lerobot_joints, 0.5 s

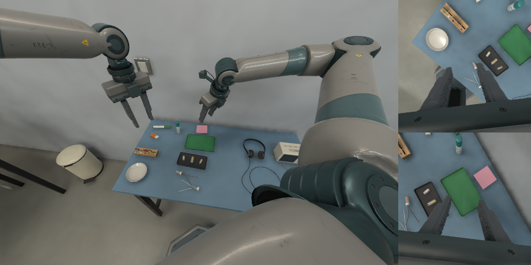R joints 112 65 -114 128 80 -69 51, 546 -325 256, 31 7 -95, 23 -97 1, 55. L joints 116 9 -109 92 -62 77 -91, 565 -44 343, -3 0 -100, 24 -97 0, 50. Torso joints 771. Camera 124 -42 695, 58 -33 -74, -50 -87 0
{"right_j1.pos": 112.0, "right_j2.pos": 64.9, "right_j3.pos": -114.2, "right_j4.pos": 127.9, "right_j5.pos": 79.7, "right_j6.pos": -69.2, "right_j7.pos": 51.2, "right_grip.pos": 43, "left_j1.pos": 116.5, "left_j2.pos": 8.5, "left_j3.pos": -108.5, "left_j4.pos": 91.7, "left_j5.pos": -61.7, "left_j6.pos": 76.6, "left_j7.pos": -90.9, "left_grip.pos": 39, "t1.pos": 771.5}

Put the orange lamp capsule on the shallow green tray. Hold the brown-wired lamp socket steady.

{"right_j1.pos": 88.8, "right_j2.pos": 61.6, "right_j3.pos": -118.2, "right_j4.pos": 140.1, "right_j5.pos": 32.0, "right_j6.pos": -57.6, "right_j7.pos": 73.2, "right_grip.pos": 26, "left_j1.pos": 107.2, "left_j2.pos": 3.8, "left_j3.pos": -117.2, "left_j4.pos": 98.9, "left_j5.pos": -71.7, "left_j6.pos": 61.5, "left_j7.pos": -69.8, "left_grip.pos": 21, "t1.pos": 771.5}
